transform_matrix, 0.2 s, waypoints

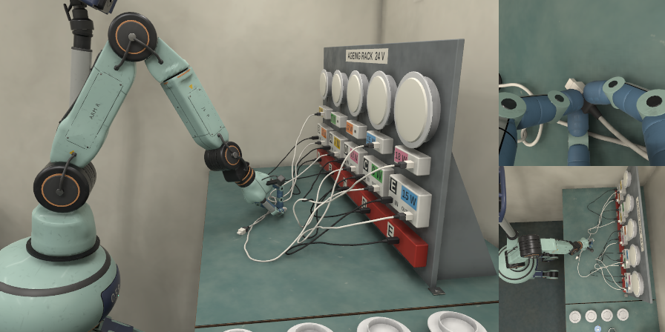R 491 129 814, 60 31 -74, -65 -34 -68, 6, tips 0 -7 141, 13 3 143, -12 3 144. Base. Camera 349 -893 1252, 6 96 -29, 100 -7 -4
matrix: 0.459 -0.654 0.602 0.491 -0.889 -0.340 0.308 0.129 0.003 -0.676 -0.737 0.814; gripper: 0.006; thumb: 0.000 -0.007 0.141; index: 0.013 0.003 0.143; middle: -0.012 0.003 0.144
base: 0.000 0.000 0.000

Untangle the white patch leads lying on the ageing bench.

matrix: 0.458 -0.657 0.599 0.491 -0.889 -0.341 0.307 0.129 0.002 -0.673 -0.740 0.820; gripper: 0.000; thumb: 0.000 -0.003 0.139; index: -0.004 -0.002 0.135; middle: 0.005 -0.003 0.134
